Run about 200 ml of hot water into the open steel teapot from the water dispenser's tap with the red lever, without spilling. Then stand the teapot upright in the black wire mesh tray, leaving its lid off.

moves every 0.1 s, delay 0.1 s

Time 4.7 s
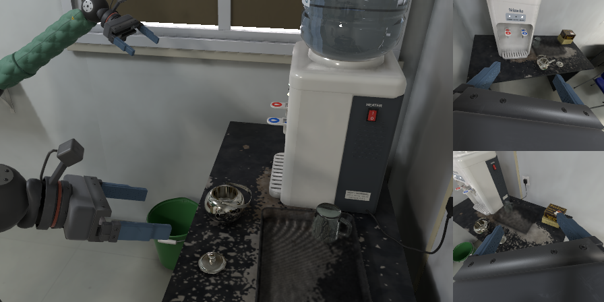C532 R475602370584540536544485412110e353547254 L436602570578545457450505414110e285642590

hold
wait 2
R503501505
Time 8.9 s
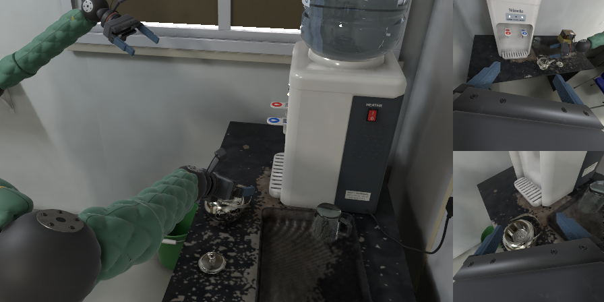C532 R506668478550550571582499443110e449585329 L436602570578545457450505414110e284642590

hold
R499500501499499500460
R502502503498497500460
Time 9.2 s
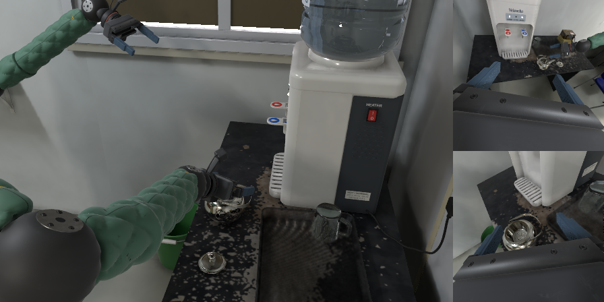C532 R506668478549550571582499443110e449585329 L436602570578545457450505414110e284642590

R505505506495494499460
R507509508493491499460
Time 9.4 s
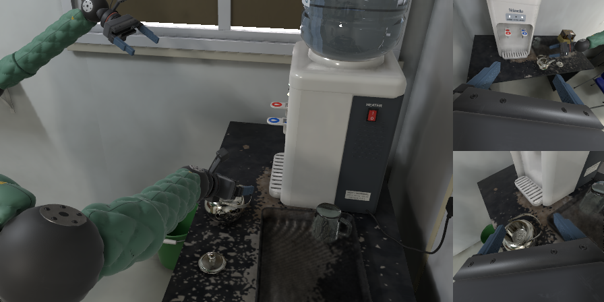C532 R507670480546552571585497447078e451583332 L436602570578545457450505414110e284642590

R510511510491488498460
R511513511490487498460
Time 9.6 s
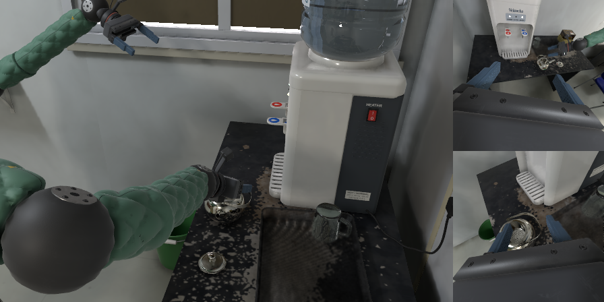C532 R509673482541556572589493455055e454578337 L436603570578545457450505414110e284642590

R512513511489487498460
R512513510489487498500
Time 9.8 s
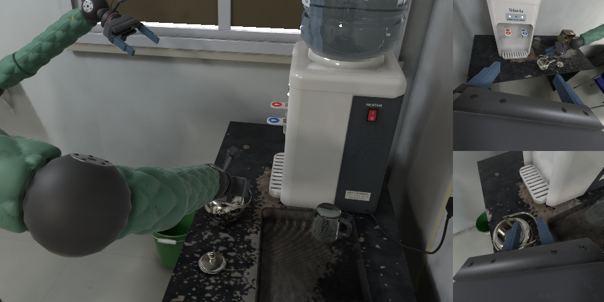C532 R512676484535561571593488465015e458570346 L436603570578545457450505414110e284642590

R512511509490488498500
R511513508491490499500
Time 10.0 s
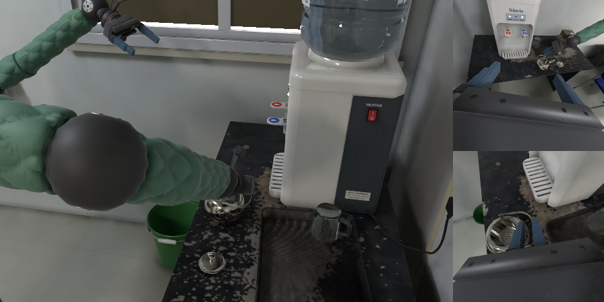C532 R514679486530565570595485472015e460566351 L436603570578545457450505414110e284642590

R508514506493493499500
R504513504
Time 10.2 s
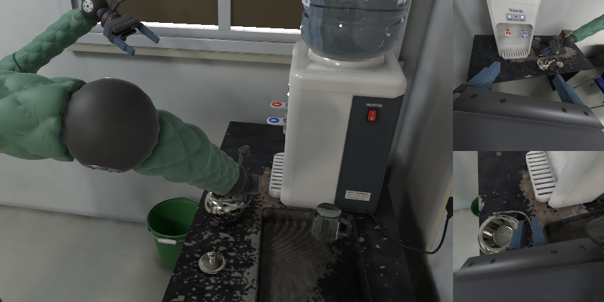C532 R517683488526569568597483481015e463559364 L436603570578545457450505414110e284642590

R502513502
R501514502
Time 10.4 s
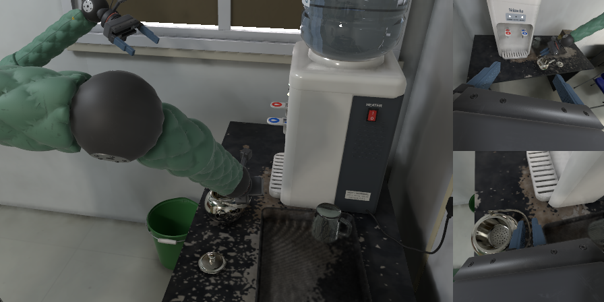C532 R518686489525570567597482482015e464560366 L436603570578545457450505414110e284642590

R502513502 L499498499
R501512502500500500500
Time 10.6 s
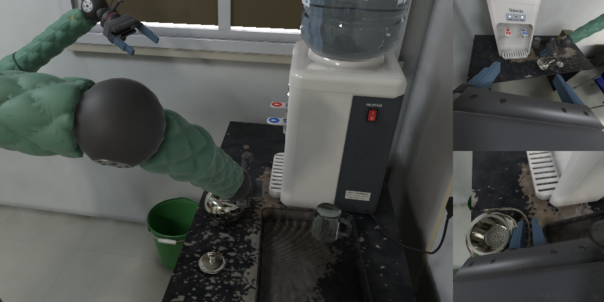C532 R519689489525570567597482482015e464563368 L436602570578545457450505414110e284642590

R501508502
L498499501
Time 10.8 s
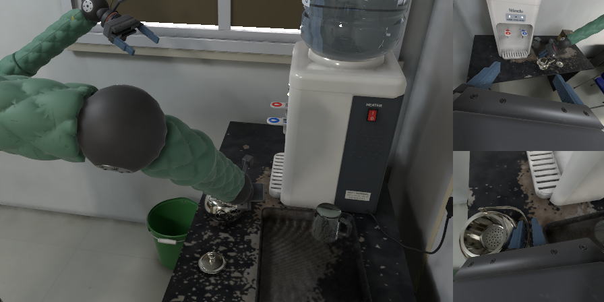C532 R519691489525570567597482482015e464565368 L436602570578545457450505414110e284642590

hold
hold
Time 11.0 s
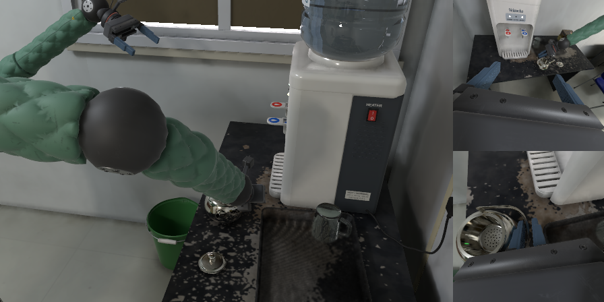C532 R519692490525570567597482482015e464566369 L436603570578545457450505414110e284642590

L498498500
R498498500500500500485
hold
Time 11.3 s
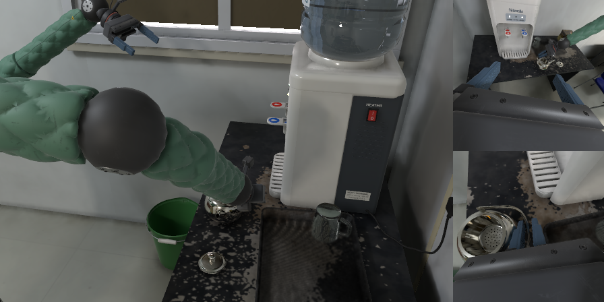C532 R519691490525570567597482482015e464566369 L436602570578545457450505414110e284642590

R499499500
hold
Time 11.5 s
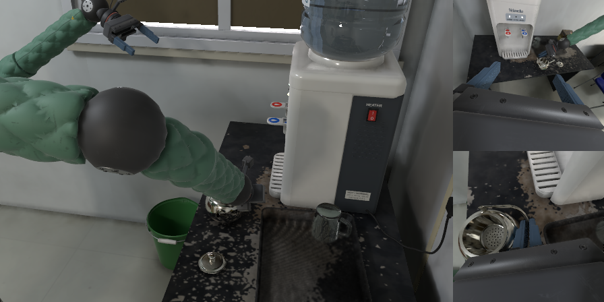C532 R519691490525569567597483482006e464566369 L436602570578545457450505414110e284642590

R499497500
R499490500
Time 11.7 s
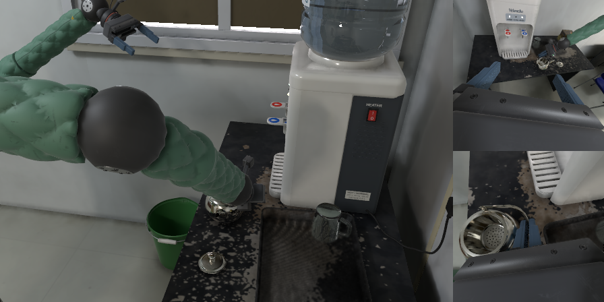C532 R519691490525569568597483482005e464565369 L436602570578545457450505414110e284642590

R498484500499500497500
R497480501498500493500
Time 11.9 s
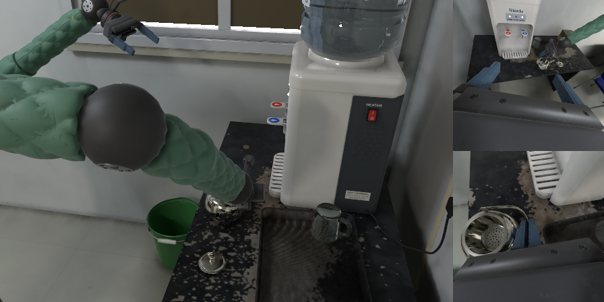C532 R519688489525570567597483482004e464562368 L436603570578545457450505414110e284642590

R496481501497500487500
R496482501497500482500
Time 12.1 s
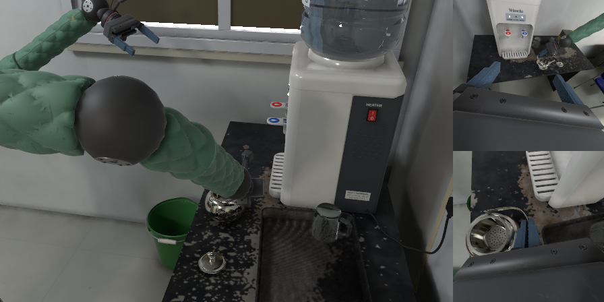C532 R519685490529569566596477482002e464561366 L436602570578545457450505414110e284642590

R495483500496500478500
R493482500495500474500
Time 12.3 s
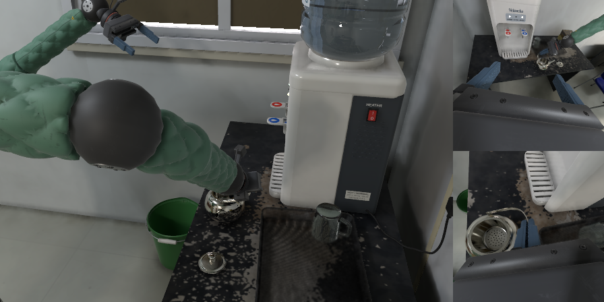C532 R519682490536567565593467483002e463562363 L436602570578545457450505414110e284642590

R491482501495500473500
R490483502495500472500
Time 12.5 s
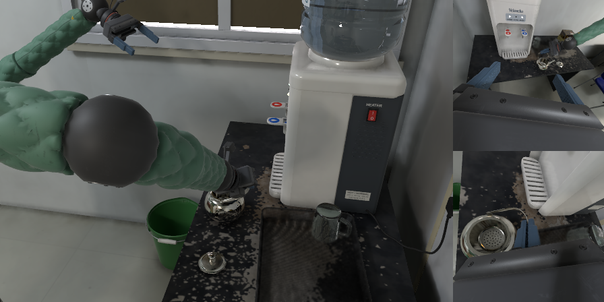C532 R517678490547562563585450485002e462565359 L436602570578545457450505414110e284642590

R488484503495500472500
R486485504495500472500
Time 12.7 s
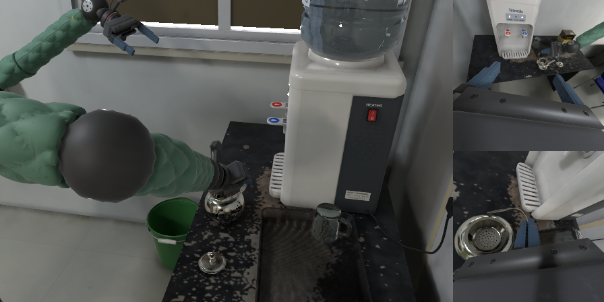C532 R516675490559554561574434487002e462569357 L436602570578545457450505414110e284642590

R485487504495500472500 L502499500500499500496
R484489504495500473500 L508499498500498501500
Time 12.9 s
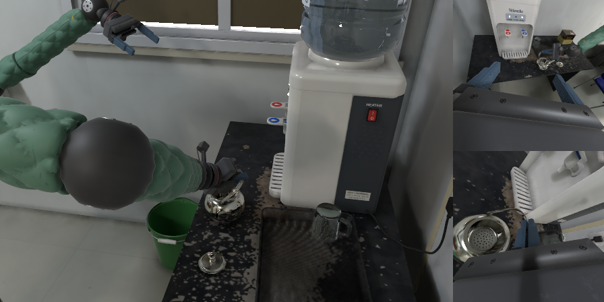C532 R513672490569543559559420490002e461572357 L436602570578545457450505414110e284642590

R483491504496500473500 L518499496500496502489
R482493503496500473500 L529500493501494503500
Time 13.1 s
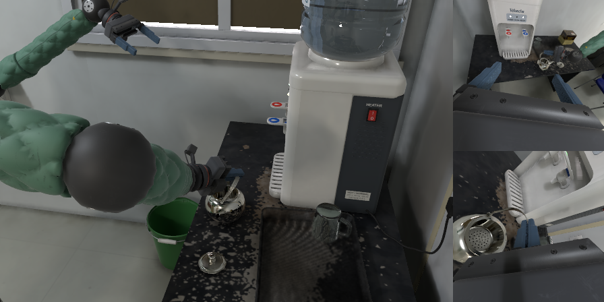C532 R510668491578527557537407494002e461576361 L439603570579545458451504413097e288641589

R481494503495500473500 L539500491501493504486
R480496504495500473500 L545500490501491505500
